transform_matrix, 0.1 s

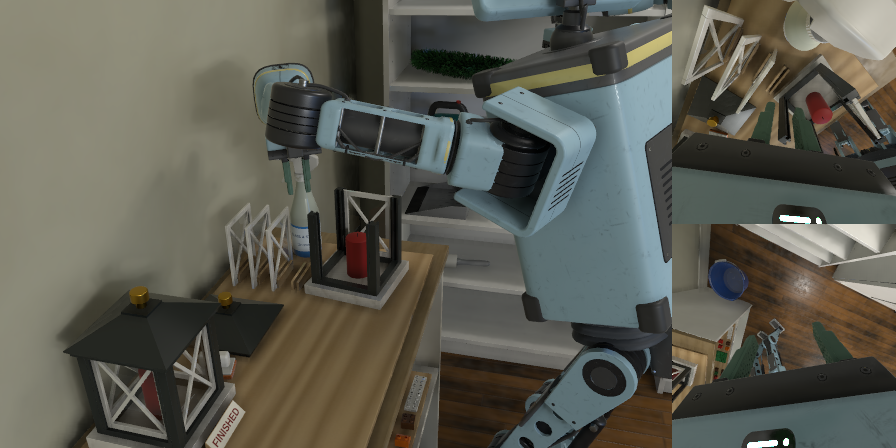R 301 -503 339, 0 0 -100, -50 -87 0, 77. L 533 235 227, -10 3 -99, -63 -78 4, 26. Base. Camera -410 1116 783, 62 -65 -45, -74 -67 -5
right matrix: 0.867 -0.499 0.005 0.301 -0.499 -0.867 -0.003 -0.503 0.006 0.000 -1.000 0.339; gripper: 0.077
left matrix: 0.771 -0.630 -0.097 0.533 -0.631 -0.775 0.025 0.235 -0.091 0.042 -0.995 0.227; gripper: 0.026
base: 0.000 0.000 0.000

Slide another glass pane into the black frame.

right matrix: 0.867 -0.499 0.004 0.301 -0.499 -0.867 -0.003 -0.503 0.005 0.001 -1.000 0.339
left matrix: 0.671 -0.738 -0.066 0.543 -0.738 -0.674 0.030 0.250 -0.067 0.029 -0.997 0.219
